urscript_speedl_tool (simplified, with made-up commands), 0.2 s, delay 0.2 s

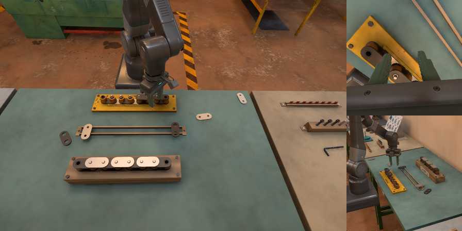R -47 526 468, 0 100 0, -58 0 -82, 45. Base. Camera 626, 4 80 60, 100 -5 0

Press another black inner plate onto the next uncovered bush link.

speedl(in_tool([0.093, 0.003, 0.006, 0.01, -0.02, 0.69]), a=5)
rq_move(152)
set_base([0.000, 0.000, 0.00])
